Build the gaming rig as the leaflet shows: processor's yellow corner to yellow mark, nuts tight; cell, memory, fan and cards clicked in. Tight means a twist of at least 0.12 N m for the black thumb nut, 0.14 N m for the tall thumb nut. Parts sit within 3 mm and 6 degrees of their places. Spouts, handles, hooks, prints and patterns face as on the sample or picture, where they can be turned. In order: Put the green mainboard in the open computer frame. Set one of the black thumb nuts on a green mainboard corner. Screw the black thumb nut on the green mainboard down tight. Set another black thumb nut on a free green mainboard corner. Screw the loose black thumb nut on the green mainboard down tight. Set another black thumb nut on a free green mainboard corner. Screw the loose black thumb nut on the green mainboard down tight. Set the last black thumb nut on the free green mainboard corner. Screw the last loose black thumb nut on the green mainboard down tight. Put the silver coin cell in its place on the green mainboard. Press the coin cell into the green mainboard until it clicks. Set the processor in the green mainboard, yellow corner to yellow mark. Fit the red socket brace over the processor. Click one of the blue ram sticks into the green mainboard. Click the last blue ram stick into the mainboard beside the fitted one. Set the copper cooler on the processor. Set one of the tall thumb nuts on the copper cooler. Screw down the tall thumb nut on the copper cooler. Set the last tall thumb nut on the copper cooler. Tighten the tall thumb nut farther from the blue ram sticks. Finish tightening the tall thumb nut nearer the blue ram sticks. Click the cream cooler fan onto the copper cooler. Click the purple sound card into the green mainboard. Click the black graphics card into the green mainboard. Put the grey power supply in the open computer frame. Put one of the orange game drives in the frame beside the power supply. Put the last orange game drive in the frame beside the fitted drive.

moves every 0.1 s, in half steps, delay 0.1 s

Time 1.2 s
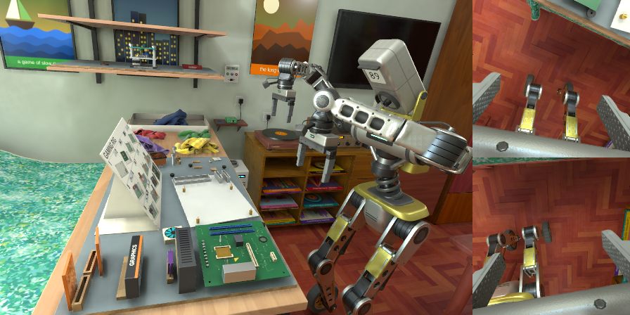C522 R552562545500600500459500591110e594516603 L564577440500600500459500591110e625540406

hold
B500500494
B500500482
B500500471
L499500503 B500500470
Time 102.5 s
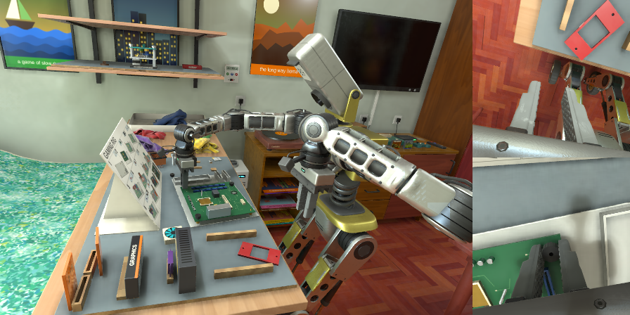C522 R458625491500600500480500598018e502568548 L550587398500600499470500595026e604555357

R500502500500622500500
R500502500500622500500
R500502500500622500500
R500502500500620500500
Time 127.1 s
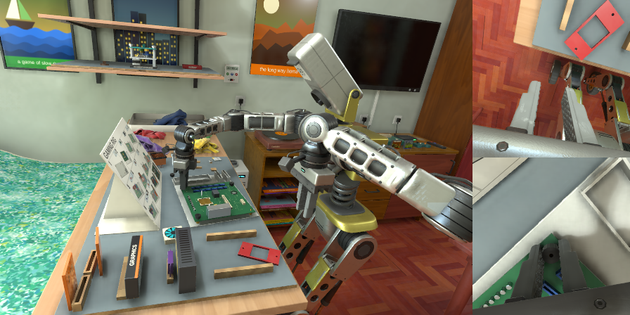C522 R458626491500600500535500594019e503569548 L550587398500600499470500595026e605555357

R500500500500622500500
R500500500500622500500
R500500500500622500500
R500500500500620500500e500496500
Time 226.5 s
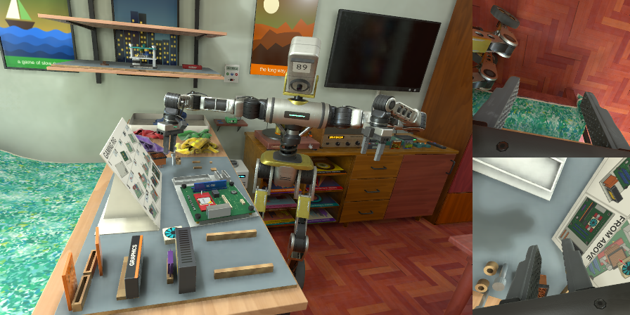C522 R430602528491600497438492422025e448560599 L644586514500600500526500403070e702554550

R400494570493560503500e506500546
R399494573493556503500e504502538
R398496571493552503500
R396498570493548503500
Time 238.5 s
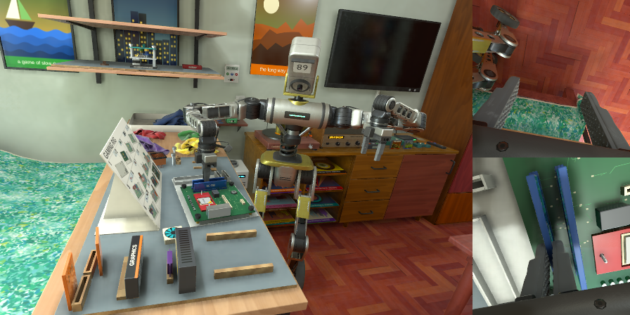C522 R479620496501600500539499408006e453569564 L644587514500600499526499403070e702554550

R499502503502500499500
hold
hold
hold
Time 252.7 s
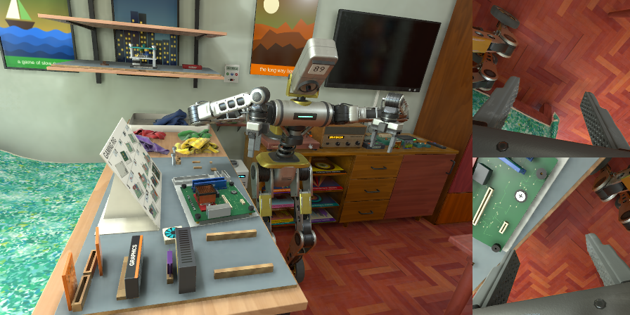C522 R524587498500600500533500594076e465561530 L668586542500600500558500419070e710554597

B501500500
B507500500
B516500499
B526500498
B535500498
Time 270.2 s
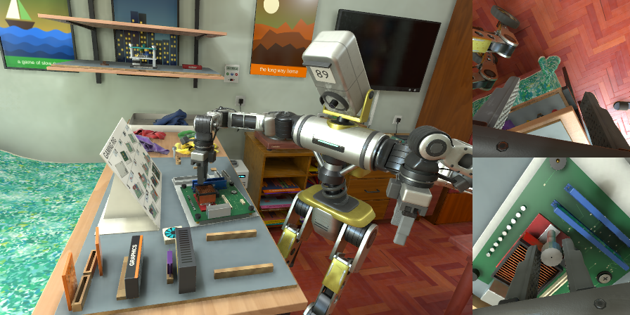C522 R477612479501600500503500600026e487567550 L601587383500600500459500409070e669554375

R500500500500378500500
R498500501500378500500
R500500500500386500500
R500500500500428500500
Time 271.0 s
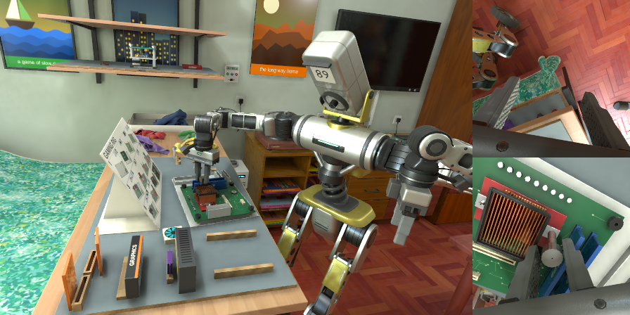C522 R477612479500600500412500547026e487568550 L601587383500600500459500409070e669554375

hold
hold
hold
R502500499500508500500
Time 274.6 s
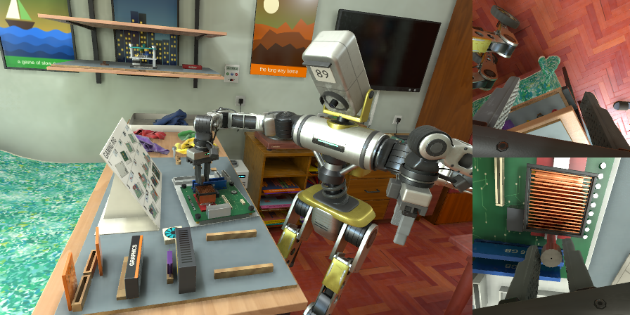C522 R477612479500600500444500417026e487568550 L601587383500600500459500409070e669554375

R500500500500378500500e499496498
R500500500500378500500
R500500500500378500500
R500500500500378500500
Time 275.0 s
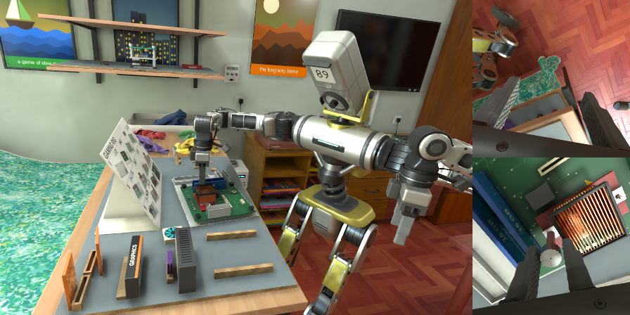C522 R477612479500600500530500405026e487568550 L601587383500600500459500409070e669554375

R500500500500378500500
R500500500500378500500
R500500500500378500500e500496500
R500500500500378500500
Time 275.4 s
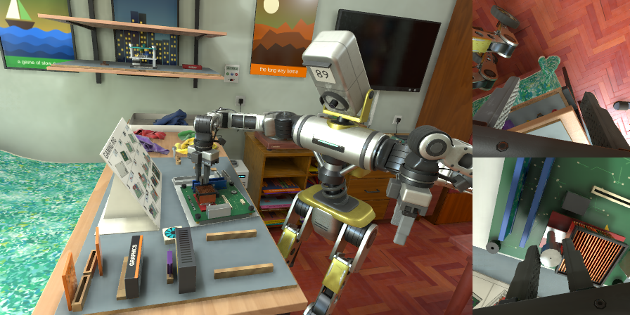C522 R477612479500600500593500464026e487568550 L601586383500600500459500409070e669554375

R500500500499378498500
R500500500499378498500
R500500500500378500500
R500500500500378500500
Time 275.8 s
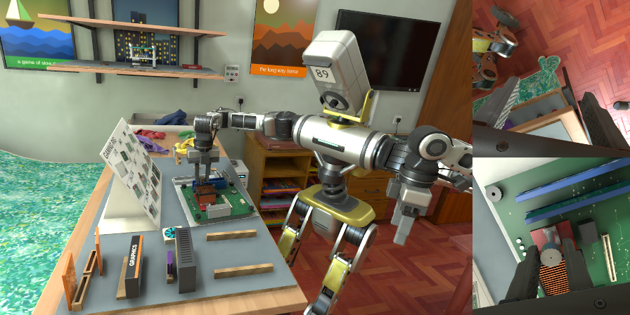C522 R477612479500600500586500551026e487568550 L601587383500600500459500409070e669554375

R500500500500380500500e500494504
R500500500500380500500
R500500500500378500500
R500500500500378500500
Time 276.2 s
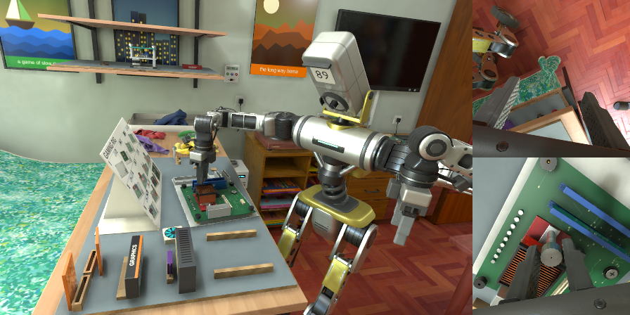C522 R477612479500600500514500599026e487567550 L601587383500600500459500409070e669555375

R500500500500378500500
R500500500500378500500
R500500500500378500500
R500500500500386500500
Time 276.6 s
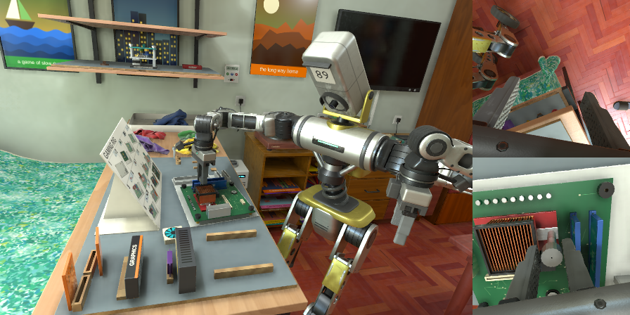C522 R477612479500600500431500573026e487568550 L601587383500600500459500409070e669555375

R500500500500428500500
hold
R500500500500496500500
hold
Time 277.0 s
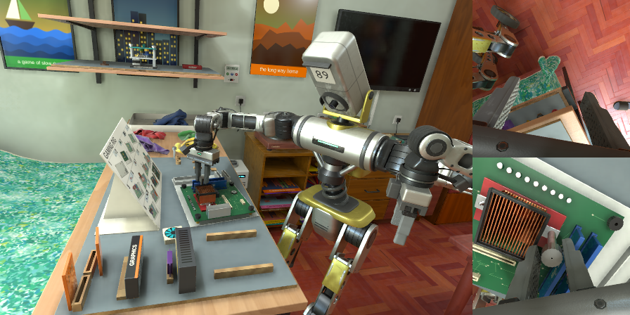C522 R477612479500600500412500547026e487568550 L601587383500600500459500409070e669555375

hold
R500500500500500500474
hold
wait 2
R502500499500510500500
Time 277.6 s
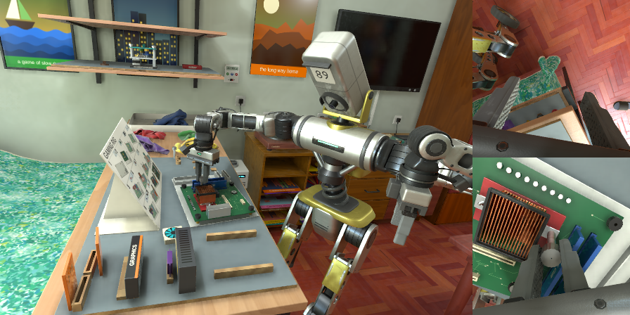C522 R477612479500600500412500547020e487568550 L601587383500600500459500409070e669555375

R502500499500550500500e499490498
R502500499500594500500
R502500499500618500500
R502500499499622498500
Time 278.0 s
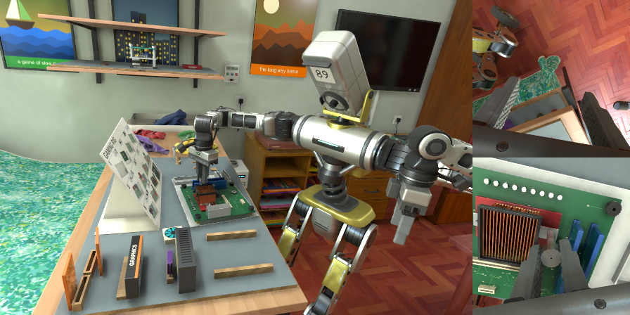C522 R477612479500600500442500582020e487567550 L601586383500600500459500409070e669554375

R502500499499622498500
R502500499500622500500
R502500499500622500500
R502500499500622500500
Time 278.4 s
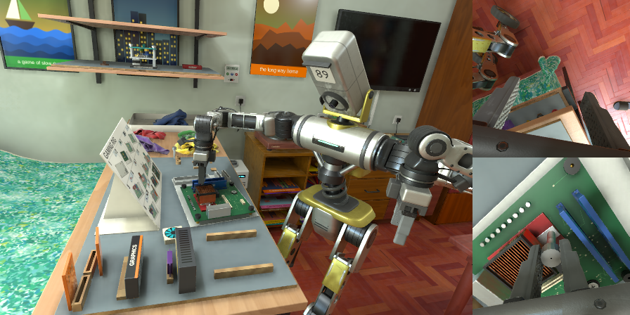C522 R477612479500600500528500596020e487568550 L601587383500600500459500409070e669554375

R502500499500622500500
R502500499500622500500
R502500499500622500500e499496498
R502500499500622500500
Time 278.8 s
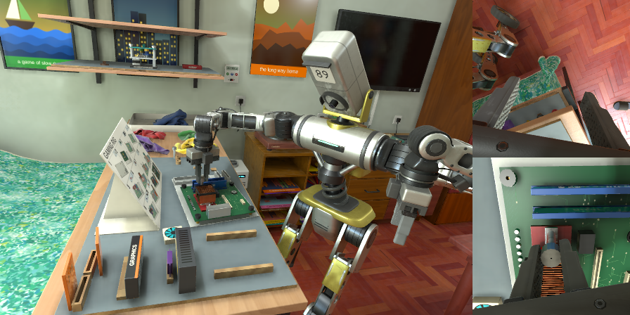C522 R477612479500600500593500538020e487568550 L601587383500600500459500409070e669554375

R502500499500622500500
R502500499500622500500
R502500499500622500500
R502500499500622500500
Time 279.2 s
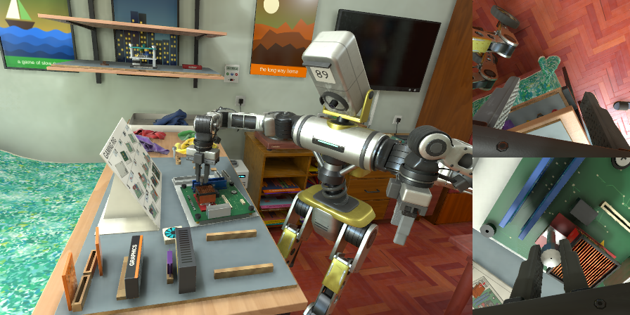C522 R477612479500600500587500451020e487568550 L601587383500600500459500409070e669554375

R502500499500622500500
R502500499500620500500e499492498
R500500500500620500500
R500500500500622500500
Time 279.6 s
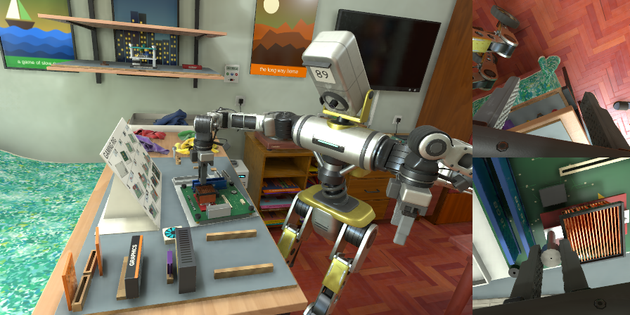C522 R477612479500600500517500401020e487567550 L601586383500600500459500409070e669554375

R500500500500622500500
R500500500500622500500
R500500500500622500500
R500500500500614500510
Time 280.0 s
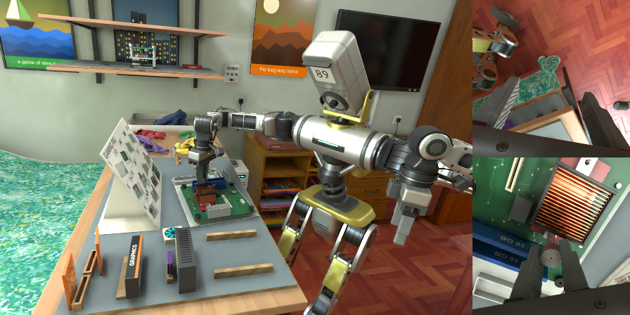C522 R477612479500600500433500426020e487568550 L601587383500600500459500409070e669554375

R500500500500572500506
R500500500500528500500
hold
R500500500500492500500
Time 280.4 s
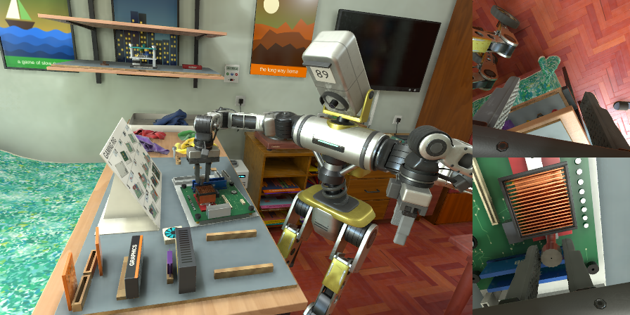C522 R477612479500600500408500461026e487568550 L601587383500600500459500409070e669554375

R500500500500448500500
R500500500500404500500
R500500500500384500500
R500500500500380500500
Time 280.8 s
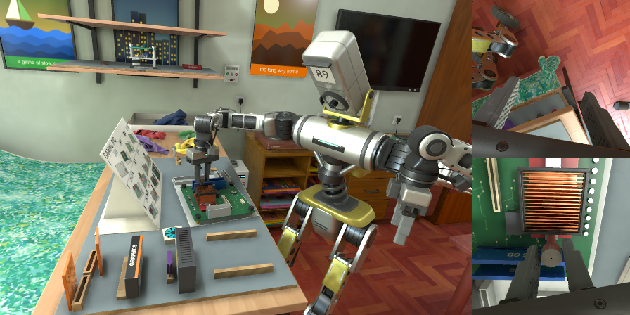C522 R477612479500600500435500424026e487568550 L601587383500600500459500409070e669554375

R500500500500378500500e499494498
R500500500500378500500
R500500500500378500500
R500502500500378500500
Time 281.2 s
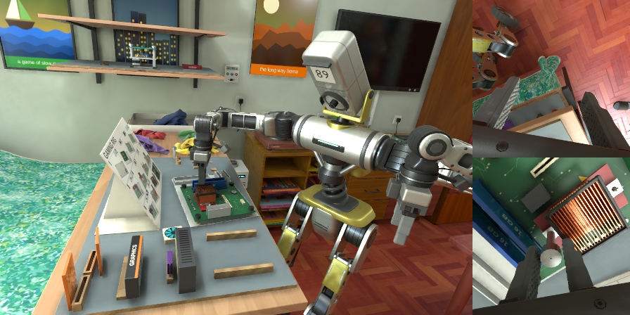C522 R477612479500600500519500402026e487568550 L601587383500600500459500409070e669554375

R500500500500378500500
R500500500500378500500
R500500500500378500500
R500500500500378500500e500496500
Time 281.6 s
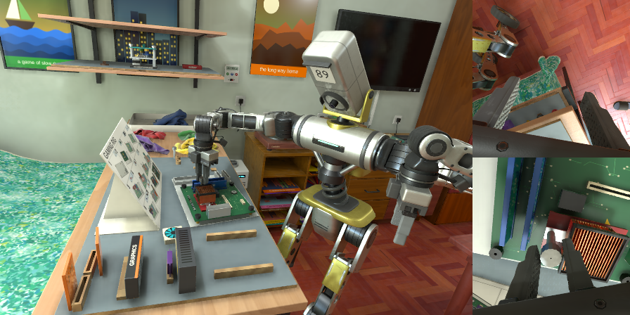C522 R477612479500600500589500454026e487568550 L601587383500600500459500409070e669554375

R500500500500378500500
R500500500499378498500
R500500500499380498500
R500500500500380500500
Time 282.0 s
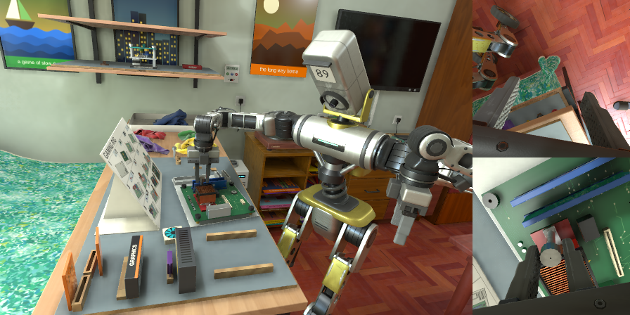C522 R477612479500600500591499541026e487568550 L601587383500600500459500409070e669554375

R500500500500378500500
R500500500500378500500
R500500500500378500500e500494504
R500500500500378500500
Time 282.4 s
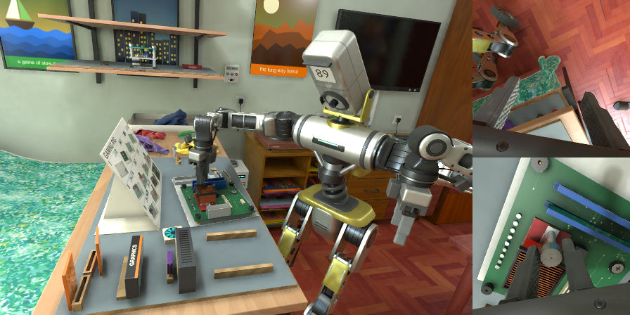C522 R477612479500600500525500597026e487568550 L601587383500600500459500409070e669554375

R500498500499378498500
R500500500499378498500
R500502500500378500500
R500500500500388500500
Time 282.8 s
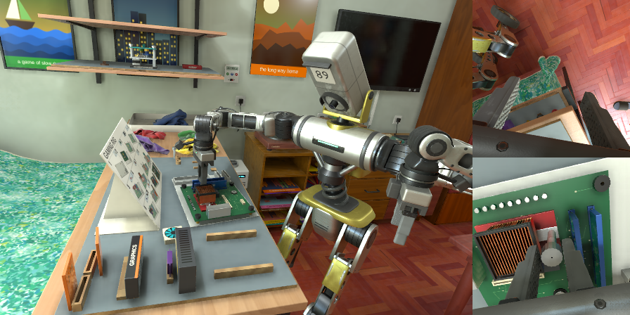C522 R477612479501600500440500580026e487568550 L601586383500600500459500409070e669555375

R500498500500428500500
R500500500
hold
R500500500500500500500
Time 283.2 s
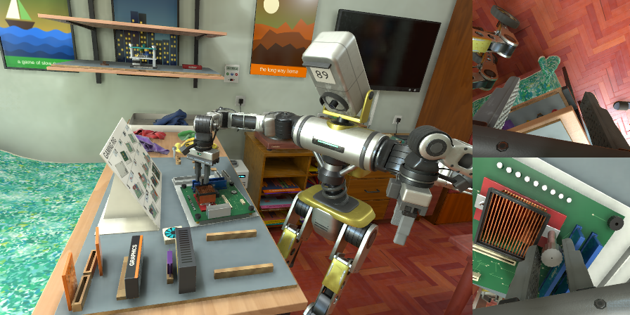C522 R477612479500600500412500548026e487568550 L601587383500600500459500409070e669555375

hold
hold
R500500500500500500474
hold
hold
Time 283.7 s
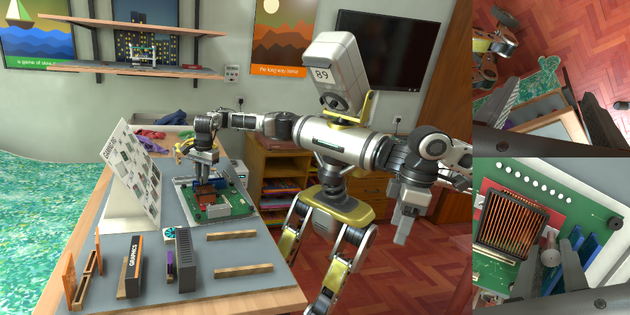C522 R477612479500600500412500547020e487568550 L601587383500600500459500409070e669555375

hold
R502500499500508500500
R502500499500550500500
R502500499500596500500e500494500
R502500499500618500500
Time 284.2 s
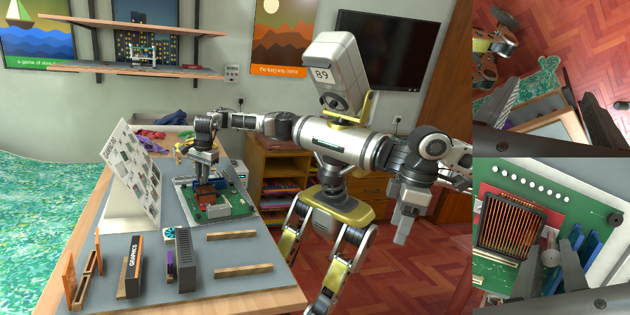C522 R477612479500600500426500568020e487568550 L601587383500600500459500409070e669554375

R502500499500620500500
R502500499500622500500
R502500499500622500500
R502500499500622500500
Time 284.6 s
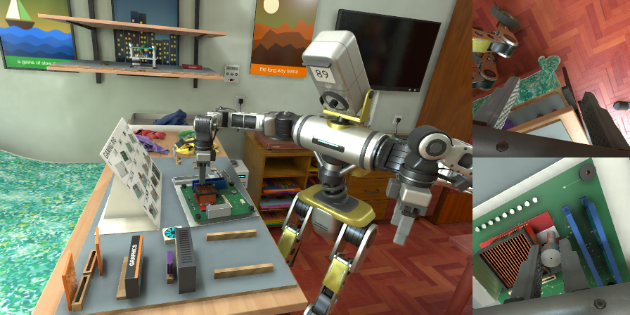C522 R477612479500600500506500600020e487568550 L601587383500600500459500409070e669554375

R502500499500622500500
R502500499502622499500
R502500499502622499500e498498496
R502500499500622500500
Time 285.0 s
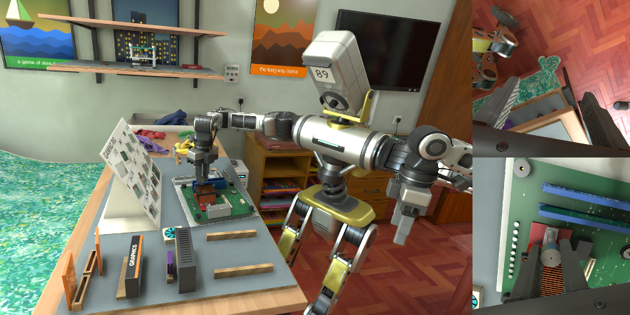C522 R477612479500600500582500558020e487568550 L601587383500600500459500409070e669554375

R502500499500622500500
R502500499500622500500
R502500499500622500500
R502500499500622500500
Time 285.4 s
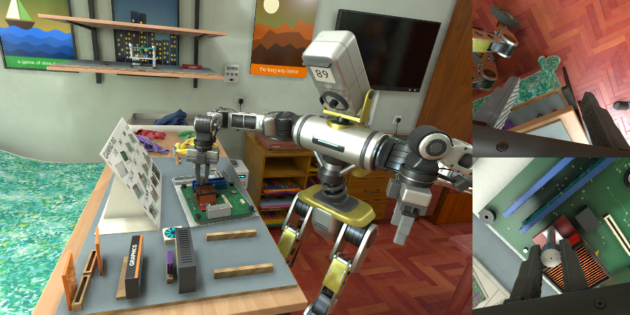C522 R477612479500600500596500472020e487568550 L601587383500600500459500409070e669554375

R502500499500622500500e499496498
R502500499500622500500
R502500499500622500500
R502500499500622500500
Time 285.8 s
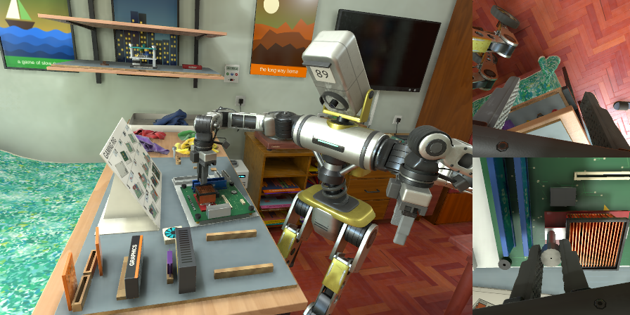C522 R477612479500600500538500408020e487568550 L601587383500600500459500409070e669554375

R502500499500622500500
R502500499500622500500
R500500500500622500500e499496498
R500500500500622500500
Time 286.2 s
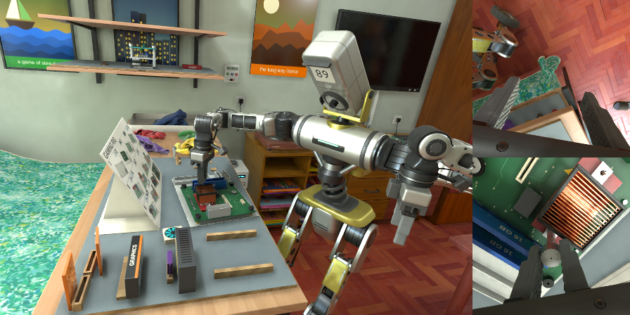C522 R477612479500600500452500412020e487568550 L601587383500600500459500409070e669554375

R502500499500614500510
R502500499500572500506
R500500500500520500500
R498500501500456500500
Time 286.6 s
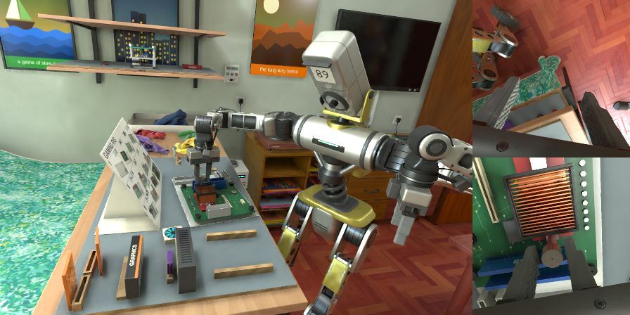C522 R477612479500600500409500459026e487568550 L601587383500600500459500409070e669554375

R498500501500406500500
R500500500500382500500
R500500500500378500500
R500500500500378500500e499492498
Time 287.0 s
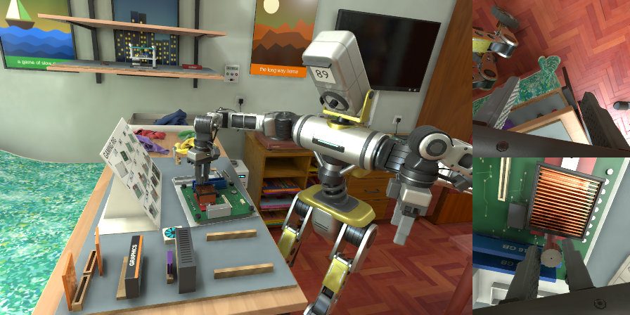C522 R477612479500600500454500411026e487568550 L601587383500600500459500409070e669554375

R500500500500378500500
R500500500500378500500
R500500500499378498500
R500500500499378498500
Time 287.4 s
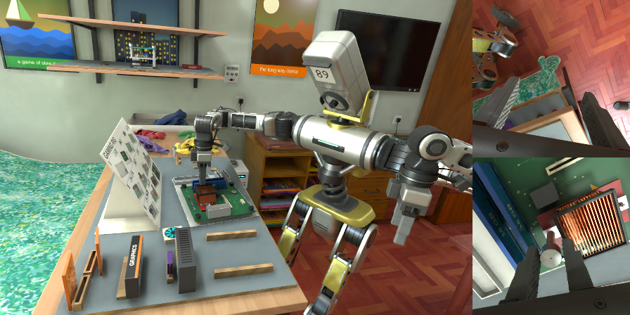C522 R477612479500600500551500414026e487568550 L601587383500600500459500409070e669554375

R500500500500378500500
R500500500500378500500
R500500500500378500500
R500500500500380500500
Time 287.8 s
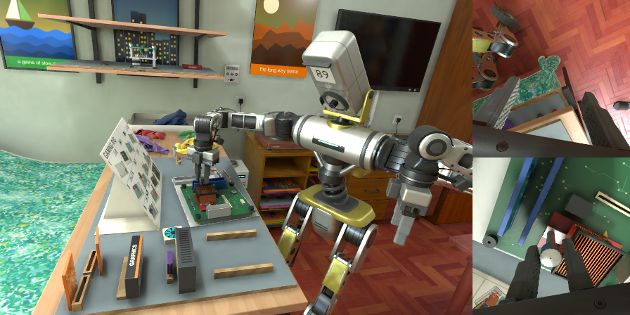C522 R477612479501600500597500475026e487568550 L601587383500600500459500409070e669554375

R500500500498380501500
R500500500498378501500e501494502
R500500500500378500500
R500500500500378500500
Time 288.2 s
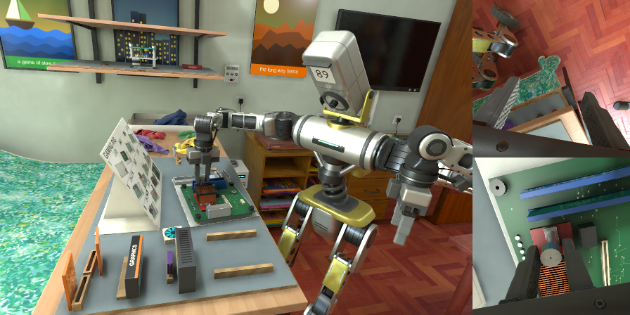C522 R477612479500600500580500560026e487568550 L601587383500600500459500409070e669554375

R500500500500378500500
R500500500500378500500
R500500500500378500500
R500500500500378500500
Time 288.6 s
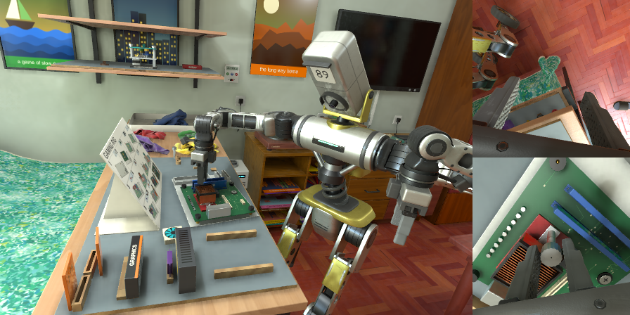C522 R477612479500600500503500600026e487568550 L601587383500600500459500409070e669554375

R500500500500378500500e499494498
R500500500500380500500
R500500500500388500500
R500500500500428500500
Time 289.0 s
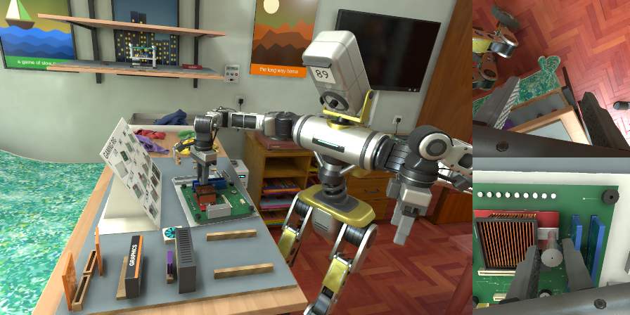C522 R477612479500600500424500565026e487567550 L601587383500600500459500409070e669554375

R500500500500472500500
hold
hold
R500500500500502500474
